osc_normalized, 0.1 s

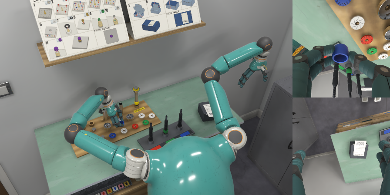R 341 -490 405, 0 0 -100, 0 100 0, 126, tips 0 -75 146, 12 74 147, -12 74 147. L 483 224 146, -16 -37 -91, 92 -40 0, 22, tips 0 20 145, 12 -19 146, -12 -19 146. Base. Camera -671 374 1376, 72 -19 -67, -26 -96 -1

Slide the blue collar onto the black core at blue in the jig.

[0.000, 0.000, 0.000, 0.000, 0.000, 0.000, -1.00, 0.000, 0.000, 0.000, 0.000, 0.000, 0.000, 0.000, 0.000, 0.000, -0.010, -0.147, 0.040, 0.000, 0.000, 0.000, 0.89, 0.000, 0.000, 0.000, 0.000, 0.000, 0.000, 0.000, 0.000, 0.000, 0.000, 0.000, 0.000]
